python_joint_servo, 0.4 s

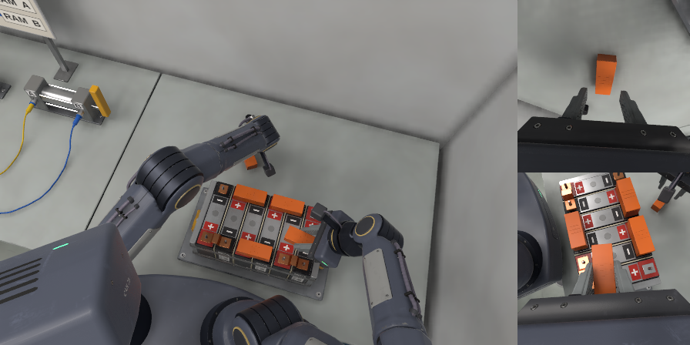R joints -30 -20 -54 131 -4 55 87, 270 -268 208, 18 49 -85, 94 -34 0, 31. L joints -48 75 -22 62 -18 49 76, 569 -113 65, 33 16 -93, -43 90 0, 52. Torso joints 578. Base. Camera -4 -156 1099, 43 1 -90, 10 -99 4
right.servo_j([-0.523, -0.351, -0.942, 2.289, -0.062, 0.960, 1.513])
right.gripper.move(0.031)
left.servo_j([-0.833, 1.313, -0.383, 1.087, -0.314, 0.853, 1.321])
left.gripper.move(0.052)
torso.move(0.578)
base.move(0.000, 0.000, 0.000)

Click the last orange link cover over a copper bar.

right.servo_j([-0.521, -0.382, -0.983, 2.365, -0.127, 0.999, 1.369])
right.gripper.move(0.000)
left.servo_j([-0.837, 1.317, -0.388, 1.092, -0.320, 0.842, 1.321])
